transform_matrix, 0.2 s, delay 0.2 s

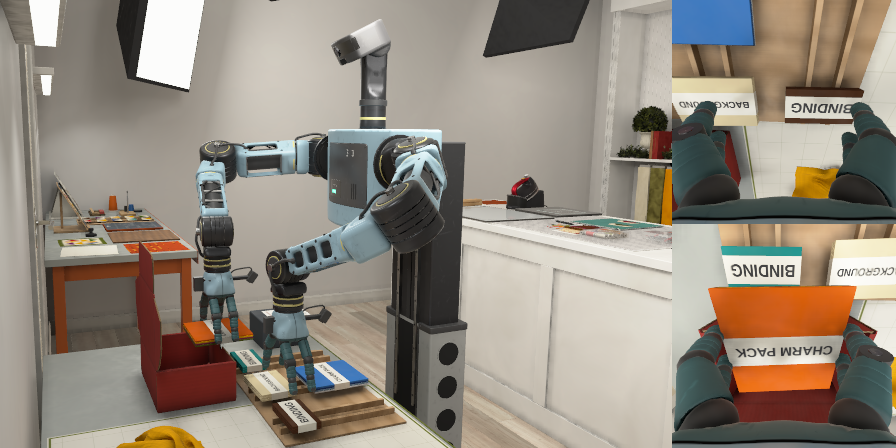R 412 -39 121, -1 0 -100, 0 100 0, 112, tips 19 -68 129, 19 68 129, -19 68 130, -19 -68 129. L 335 193 84, 0 0 -100, -2 100 0, 112, tips 19 75 126, 19 -76 126, -19 -75 126, -19 75 126. Base. Camera 759 1309 552, -42 -90 -14, -91 42 1
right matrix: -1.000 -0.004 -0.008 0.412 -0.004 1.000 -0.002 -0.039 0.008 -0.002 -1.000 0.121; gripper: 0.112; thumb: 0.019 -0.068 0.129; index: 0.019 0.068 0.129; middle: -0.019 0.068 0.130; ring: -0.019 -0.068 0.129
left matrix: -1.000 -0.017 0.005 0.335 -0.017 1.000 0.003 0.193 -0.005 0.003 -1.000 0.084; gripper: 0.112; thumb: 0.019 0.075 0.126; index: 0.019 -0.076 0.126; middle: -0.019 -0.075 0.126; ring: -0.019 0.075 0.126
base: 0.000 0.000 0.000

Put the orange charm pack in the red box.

right matrix: -1.000 0.013 -0.001 0.484 0.013 1.000 -0.004 -0.035 0.001 -0.004 -1.000 0.118; gripper: 0.104; thumb: 0.019 -0.062 0.131; index: 0.019 0.055 0.133; middle: -0.019 0.055 0.133; ring: -0.019 -0.055 0.133
left matrix: -1.000 -0.017 0.004 0.335 -0.017 1.000 0.003 0.193 -0.004 0.003 -1.000 0.084; gripper: 0.111; index: 0.019 -0.075 0.126; ring: -0.019 0.076 0.126
